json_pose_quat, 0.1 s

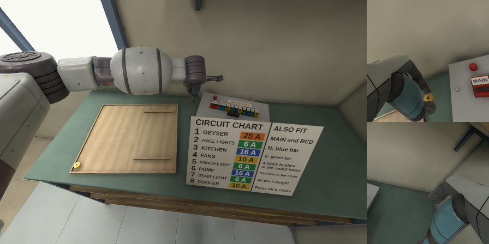R 470 -547 409, 0 0 -100, 87 -49 0, 119, tips 21 -14 152, 30 130 154, 6 130 155. L 752 -14 130, 1 -1 -100, -98 -17 -1, 8, tips 21 -38 153, 24 -77 154, 9 -56 79. Base. Head 3 52. Camera 197 4 623, 62 3 -79, 5 -100 0
{"right": {"position": [0.470, -0.547, 0.409], "rotation": [0.000, 0.864, 0.503, -0.001], "gripper": 0.119, "thumb": [0.021, -0.014, 0.152], "index": [0.030, 0.130, 0.154], "middle": [0.006, 0.130, 0.155]}, "left": {"position": [0.752, -0.014, 0.130], "rotation": [0.003, 0.766, -0.643, 0.007], "gripper": 0.008, "thumb": [0.021, -0.038, 0.153], "index": [0.024, -0.077, 0.154], "middle": [0.009, -0.056, 0.079]}, "base": [0.000, 0.000, 0.000], "head": [0.051, 0.903]}

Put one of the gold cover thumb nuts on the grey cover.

{"right": {"rotation": [0.001, 0.864, 0.503, 0.000]}, "left": {"position": [0.769, -0.060, 0.120], "rotation": [-0.008, 0.841, -0.541, 0.004], "gripper": 0.000, "thumb": [0.023, -0.054, 0.149], "index": [0.025, -0.063, 0.150], "middle": [0.009, -0.055, 0.080]}}
